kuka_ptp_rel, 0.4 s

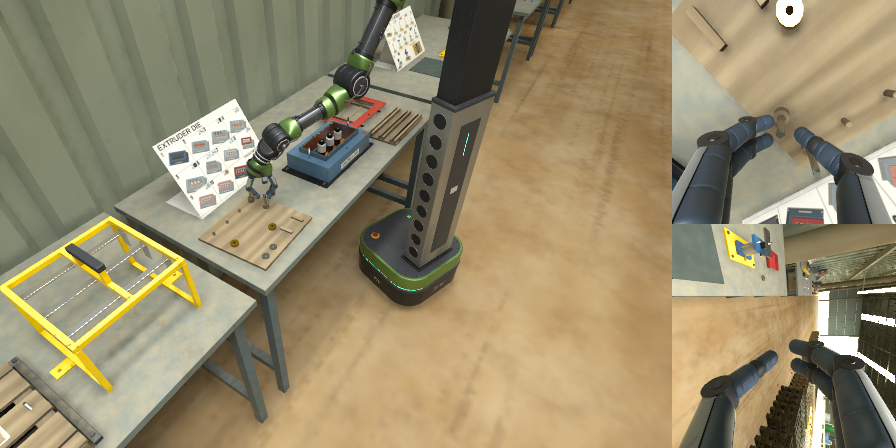R joints 67 -5 135 0 -100 1, 262 -660 1247, 35 -87 -34, 13 -32 94, 12, tips 0 -15 146, 12 14 147, -12 14 146. L joints 92 25 54 21 -43 147, 86 809 925, 0 0 -100, 35 94 0, 22, tips 0 20 146, 12 -19 147, -12 -19 147. Torso joints 833. Base. Camera -980 1297 1846, 58 -45 -68, -61 -79 1

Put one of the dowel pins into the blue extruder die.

L: GRIP(10.0)
L: SET_thumb({thumb_x 0.0, thumb_y -4.8, thumb_z -0.3})
L: SET_index({index_x 0.0, index_y 6.1, index_z 0.0})
L: SET_middle({middle_x 0.0, middle_y 5.1, middle_z 0.1})
